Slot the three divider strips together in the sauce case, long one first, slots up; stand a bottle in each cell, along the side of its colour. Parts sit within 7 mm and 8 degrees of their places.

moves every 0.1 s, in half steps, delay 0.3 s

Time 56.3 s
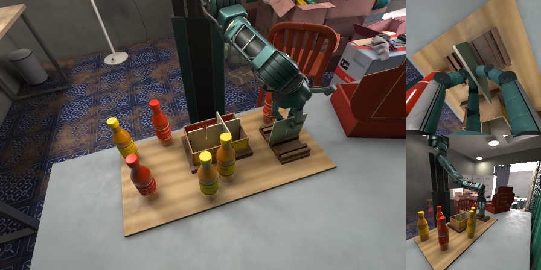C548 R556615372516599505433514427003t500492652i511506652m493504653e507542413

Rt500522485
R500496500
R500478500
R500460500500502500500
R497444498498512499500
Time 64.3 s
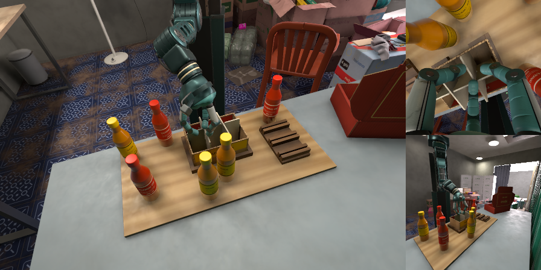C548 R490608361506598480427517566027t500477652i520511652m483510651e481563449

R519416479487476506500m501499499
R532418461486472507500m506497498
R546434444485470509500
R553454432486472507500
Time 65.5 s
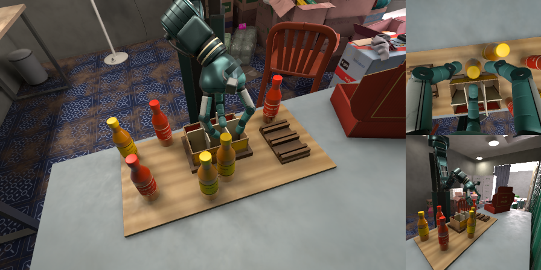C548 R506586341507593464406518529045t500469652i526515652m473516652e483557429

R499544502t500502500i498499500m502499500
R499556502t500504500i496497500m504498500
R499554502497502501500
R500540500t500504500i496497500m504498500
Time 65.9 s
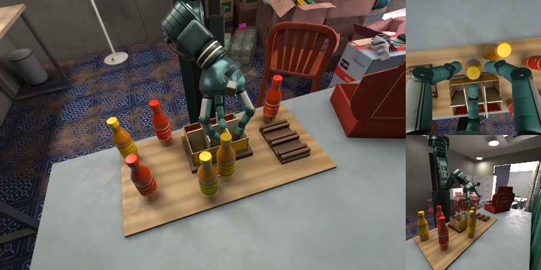C548 R506589341507593464406518529045t500469652i526515652m473516652e483557430

R502522501500500500500t500504500i496497500m504498500
R500510500t500504500i496497500m504498500
R500504500t500504500i496497500m504498500
Rt500504500i496497500m504498500
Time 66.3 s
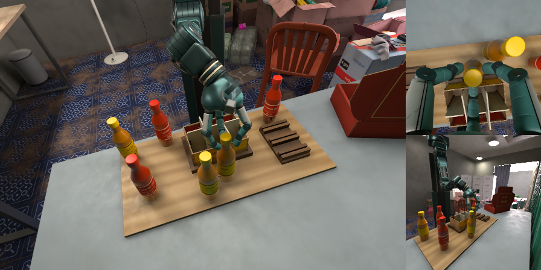C548 R506599341506593463406518530036t500474652i522513652m477513652e483558433

Rt500504500i496497500m504498500
Rt500504500i495497500m504498500
Rt500504501i500500499m500500499
Rt500508496i488493493m511493494
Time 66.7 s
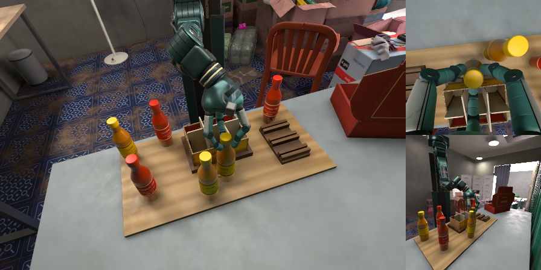C548 R506599341507593463406518530025t500479652i517510653m481511653e483558433

Rt500516491i477487485m523487486
Rt500523486i469482478m531482479
Rt500522487m529483480
Rt500521488
hold
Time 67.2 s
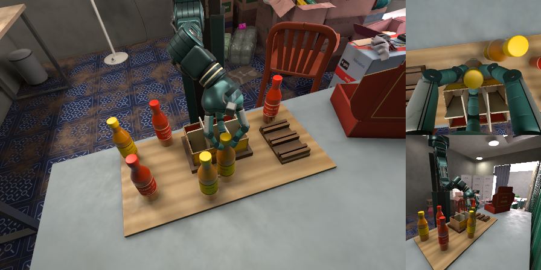C548 R506600341506593463406518530021t500482652i516509652m483510652e483558433

R502498497
hold
hold
R499498497
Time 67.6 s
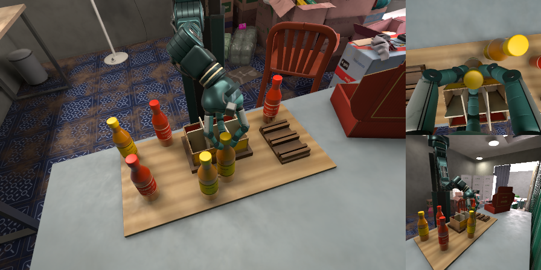C548 R506600341506593464406518530020t500482651i515509652m483510652e483558432

hold
R500498500
R500492500
R500482500
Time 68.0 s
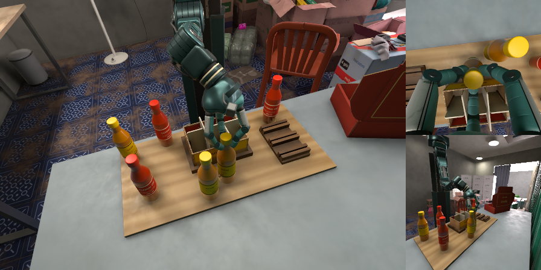C548 R506599340506593464406518530020t500482651i515509652m483510652e483558432

R500464500498498499500
R501442503500496500500
R504420505502492501500
R511408509503490502500
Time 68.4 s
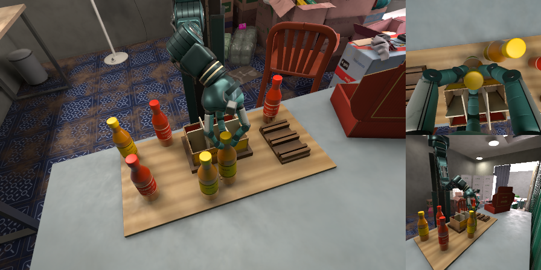C548 R506596340507593463406518529020t500482651i515509652m484509651e483558432

R518412516505488503500
R527422525505488503500
R533436533505490503500
R534450543505492503500
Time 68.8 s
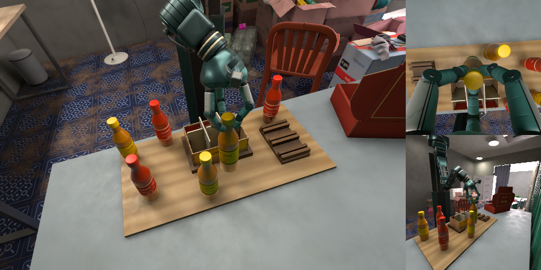C548 R508581342508593465404517524020t500482651i515509652m484509651e484556428

R526464555504492500500
R515474565504490500500
R505482565503490502500
R498490558503492502500
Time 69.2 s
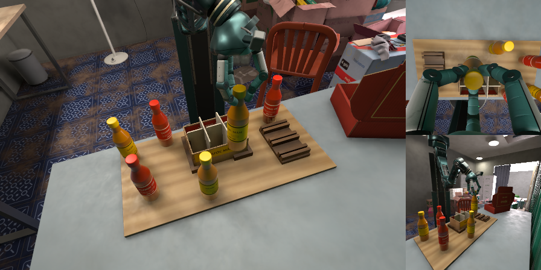C548 R515568351508595469402514517020t500483651i515509652m484509651e487554425

R495498544503494502500
R496506528i471484479m528485481
R499506513
R498504506
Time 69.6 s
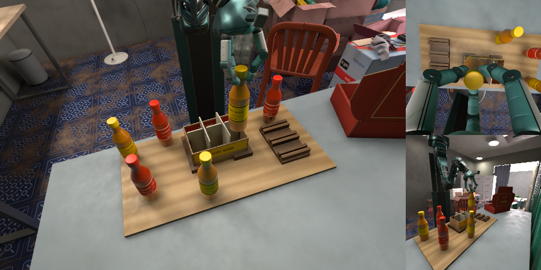C548 R515566363508596472401512511020t500482651i515509652m484509651e487557429

R499498502
Ri471484479m528485481
Ri471484479m528485481
Ri471484479m528485481
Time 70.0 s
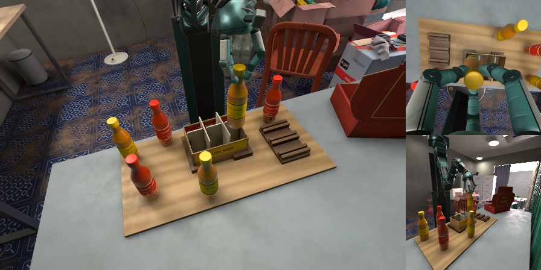C548 R515567365508596472401512511020t500482651i515509652m484509651e486558432

Ri471484479m528485481
R501498503i471484479m528485481
R500498504i471484479m528485481
Ri471484479m528485481
Ri471484479m528485481
Ri471484479m528486481
R500498500i471484479m528486481
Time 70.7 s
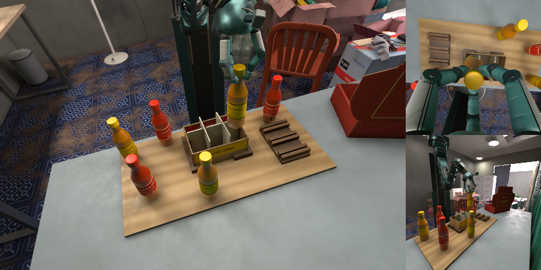C548 R515567366508596472401512511020t500482651i515509652m484509651e486558432

R500506500i471484479m529486481
R502514501i471484479m529486481
R502518501i471484479m529486481
R499522502i471484479m529486481
R499532502498500499500i471484479m529486481
